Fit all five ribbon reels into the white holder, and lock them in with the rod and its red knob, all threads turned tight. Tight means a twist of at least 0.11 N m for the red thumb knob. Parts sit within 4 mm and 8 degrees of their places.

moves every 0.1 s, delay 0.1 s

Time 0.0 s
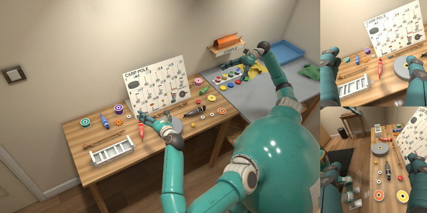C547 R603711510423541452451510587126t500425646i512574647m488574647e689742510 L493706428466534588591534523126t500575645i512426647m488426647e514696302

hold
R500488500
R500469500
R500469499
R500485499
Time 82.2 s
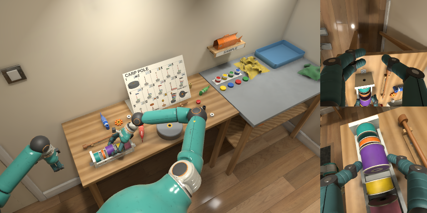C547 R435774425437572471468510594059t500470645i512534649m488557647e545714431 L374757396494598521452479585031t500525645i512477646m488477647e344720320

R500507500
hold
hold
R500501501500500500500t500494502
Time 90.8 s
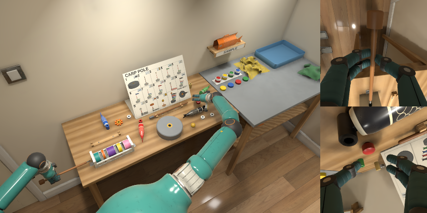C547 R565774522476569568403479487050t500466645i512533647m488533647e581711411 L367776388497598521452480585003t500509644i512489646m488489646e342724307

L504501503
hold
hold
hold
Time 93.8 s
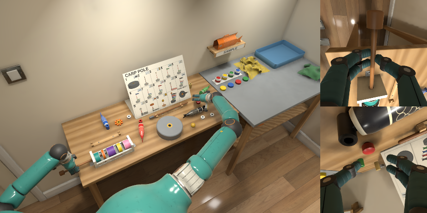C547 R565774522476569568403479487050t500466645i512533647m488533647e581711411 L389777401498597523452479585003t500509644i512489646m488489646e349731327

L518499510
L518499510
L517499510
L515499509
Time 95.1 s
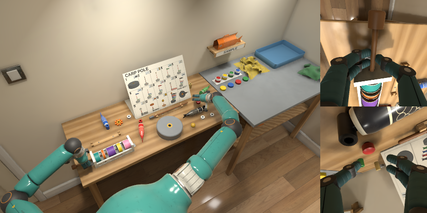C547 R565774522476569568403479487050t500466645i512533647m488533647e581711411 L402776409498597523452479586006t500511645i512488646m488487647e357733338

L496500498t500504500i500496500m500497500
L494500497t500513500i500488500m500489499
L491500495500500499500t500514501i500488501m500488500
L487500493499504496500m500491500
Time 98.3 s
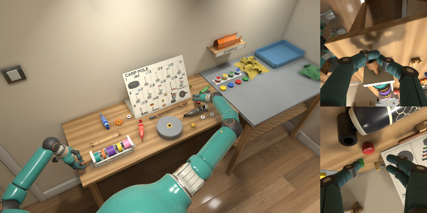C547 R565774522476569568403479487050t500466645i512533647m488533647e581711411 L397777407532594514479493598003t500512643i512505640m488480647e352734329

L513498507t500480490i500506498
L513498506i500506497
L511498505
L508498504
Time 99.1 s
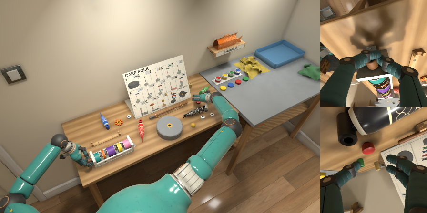C547 R565774522476569568403479487050t500466645i512533647m488533647e581711411 L404777411532594514479493598003t500513644i512506640m488480647e355734335

hold
R502509503t500504500i500496500m500496500 L501498500
R503518506t500512500i500488500m500488500
R502520506i500488500m500488500
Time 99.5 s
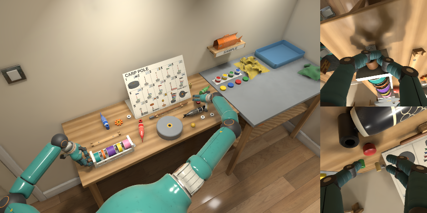C547 R566777523476569568403479487046t500469645i512531647m488531647e580712411 L404777411532594514479493598002t500513644i512506640m488480647e356734336

R502515504t500512500i500487500m500488500
R501512502t500503499i500497499m500497499
R501509500t500512496i500491497m500491497
R500507500t500521491i500483493m500485494
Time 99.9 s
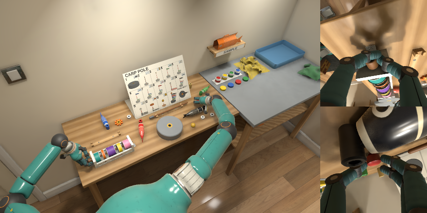C547 R566783524476569568403479487024t500479645i512521647m488520646e577719413 L404777411532594514479493598002t500513644i512506640m488480647e356734336

Rt500525488i500478491m500481493
Rt500520491i500479492m500485495
Rt500522489i500476490m500484493 Lm500530486
R501501499
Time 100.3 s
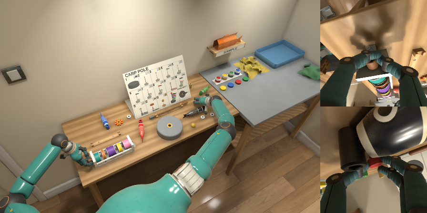C547 R566784524476569568403479487018t500483644i512521646m488516645e577720413 L404777411532594514479493598002t500513644i512506640m488480647e356734336

R501494499499500501500
R500484498498501502500t500521490
R496471496495502505500t500522490i500473489m500489496
R491463492492503507500i500471488m500498501
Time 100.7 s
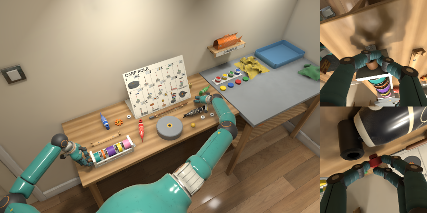C547 R566779524475570567404476489011t500485643i512522647m488505641e578718413 L404777411532594514479493598002t500513644i512506640m488480647e355735336

R483460486490504509500
R475463479488505511500t500518491i500474489m500501501
R469469474487505512500t500485507i500510505m500511504
R465476471487505512500t500484508m500510504
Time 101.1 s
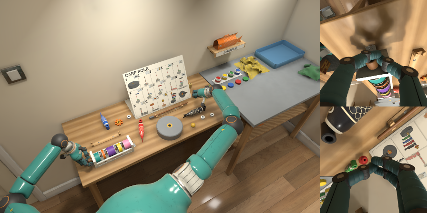C547 R557763517469576557408462500000t500498638i512504641m488507643e580705410 L404777411532594514479493598002t500513644i512506640m488480647e356734336

R470485475490504509500
R485494487
R497500497499500502500
Lt500480491m500531485
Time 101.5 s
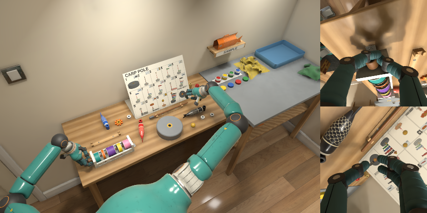C547 R547757508464578550412453510015t500483645i512515646m488516646e583697407 L404777411532594514479493598002t500513644i512506640m488480647e356735336

hold
hold
L500500500500500500500
hold
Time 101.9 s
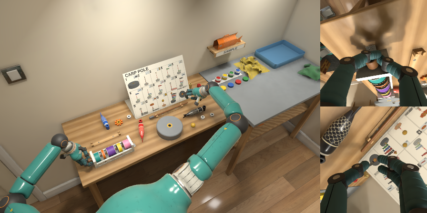C547 R547758508463578550413452509016t500483646i512515646m488516646e583697407 L404777411532594514479493598002t500513644i512506640m488480647e355734336

hold
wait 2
R498499498503496499500t500494500i500506500m500506500 L500501500t500486494i500504497m500522491
R496497497505491498500t500487500i500514500m500513500 L499502500t500497499i500501500m500505499
R495496496507487497500 Lt500501500i500499500m500499500
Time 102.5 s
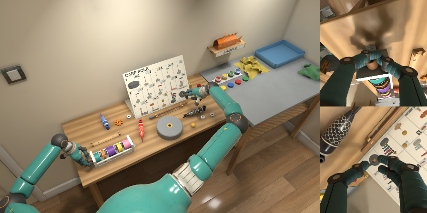C547 R547758508462578550412453507018t500482646i512517646m488517646e583697406 L404777411532594514480493598003t500513644i512506640m488480647e355735336

R494496495508485496500i500508500m500508500 Lt500502500i500497500m500498500
R493496495508484496500 Lt500503500i500496500m500497500
R493496495508484497500 L499500499t500505500i500492502m500496500
R493496495509485497500 L499499499t500515500i500474505m500488499
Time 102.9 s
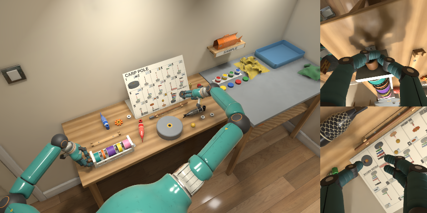C547 R545756506456575550411457486041t500470646i512528646m488528646e584695405 L404777411532594514479493598007t500515645i512504640m488477648e355735335

R493496495509485497500 L499497500i500472505m500490499
R493497495508484497500 L498492499t500510500i500477503m500496499
R493497495508484497500 L496486498i500487502m500501500
R493496495509485496500 L492476494t500502501
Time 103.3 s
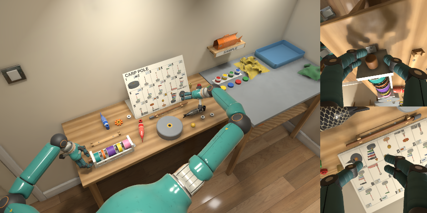C547 R541754504447570548416466458042t500470646i512529646m488529646e584694404 L404776411532594514479493598040t500529645i512477646m488468647e355734335

R494495495508485496500 L487468489i500497501m500502500
R495497496507487497500 L484464483i500498500
R496498497505490498500 L483465480
R497499498503494499500 L484470480
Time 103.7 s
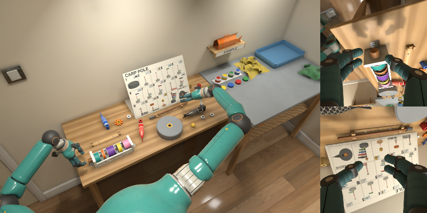C547 R539753502441568544425475439042t500470646i512529646m488529646e584694404 L400765407532594514479493598044t500531646i512471647m488470647e351728331

L486476481
L490484485
L494490490
L497495496
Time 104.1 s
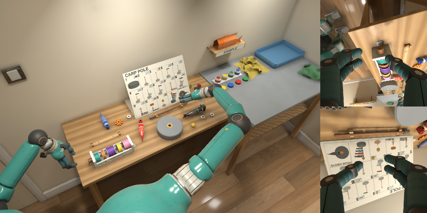C547 R538752501439567542430478432042t500470646i512529646m488529646e584695404 L393752398532594514479492598044t500531646i512470647m488470647e347722325

hold
L500500500
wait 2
B501498500
B502493500
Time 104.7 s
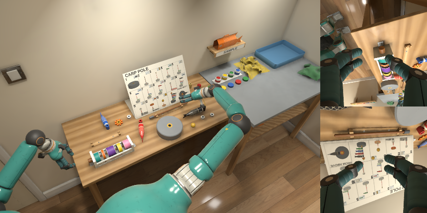C547 R538752501439567542429478433042t500470646i512529646m488529646e584695404 L392751397532594514479493598044t500531646i512470647m488470647e346722324

B504488500
B506484500
B507480499
B508476499
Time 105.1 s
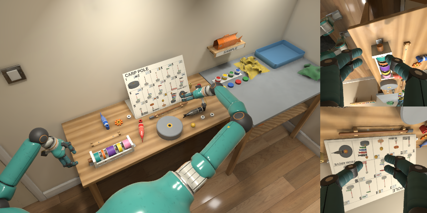C547 R541752505439567542429478433042t500470646i512529646m488529646e587695408 L395751400532594514479493598044t500531646i512470647m488470647e349722327

B510472499
B511469500
B512467500
B512465499
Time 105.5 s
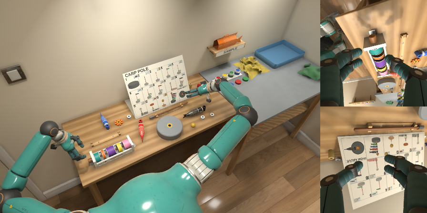C547 R550752514439567543429478433042t500470646i512529646m488529646e596695417 L404751410532594514480493598044t500531646i512470647m488470647e358722337

B513463499
B513463499
B513463499
B513464499
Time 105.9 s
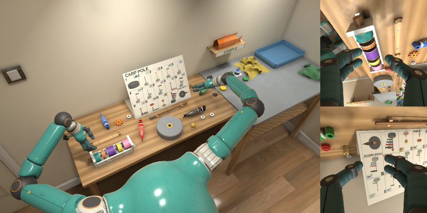C547 R561752527439567543429478433042t500470646i512529646m488529646e607695429 L415751423532594514480493598044t500531646i512470647m488470647e369722350

R500499500 B512464499
B512466499
B511468500
B510471500
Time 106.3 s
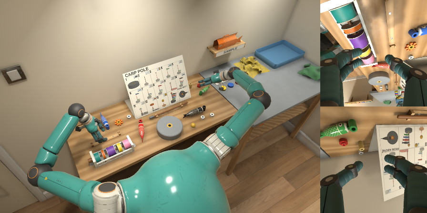C547 R573752539439567543429478433042t500470646i512529646m488529646e618695442 L426751436532594513480493598044t500531646i512470647m488470647e380722363

B509475499
B508479499
B506483500
B504487500
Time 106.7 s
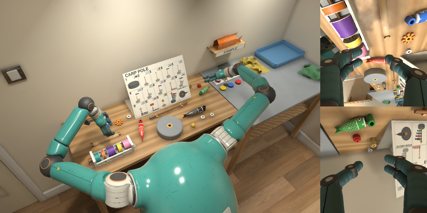C547 R581752548439567543429478433042t500470646i512529646m488529646e626695450 L434751445532594513480493598044t500531646i512470647m488470647e388722372

B503491500
hold
hold
hold
